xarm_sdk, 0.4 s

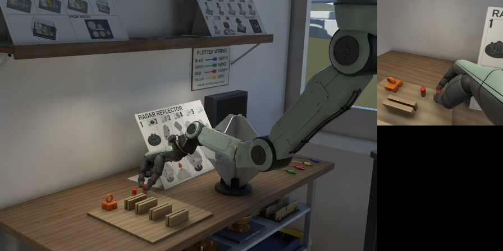R 481 -604 51, 44 24 -87, 50 -86 2, 1, tips 19 41 148, 23 69 150, 8 53 77, -13 50 68. Base. Camera 745 990 651, -25 -94 -23, -97 25 2
arm.set_servo_cartesian([481.1, -604.5, 51.3, 179.0, -29.9, 30.8])
arm.set_gripper_position(7)
arm.move_thumb(19.5, 41.1, 148.4)
arm.move_index(22.5, 68.9, 150.1)
arm.move_middle(8.1, 53.4, 76.7)
arm.move_ring(-13.4, 50.5, 67.6)
base.move(0.0, 0.0, 0.0)

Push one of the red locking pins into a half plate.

arm.set_servo_cartesian([481.5, -605.6, 78.0, 178.9, -29.9, 30.8])
arm.set_gripper_position(0)
arm.move_thumb(21.6, 59.3, 141.8)
arm.move_index(24.8, 50.8, 143.1)
arm.move_middle(8.1, 53.4, 76.5)
arm.move_ring(-13.4, 50.5, 67.5)
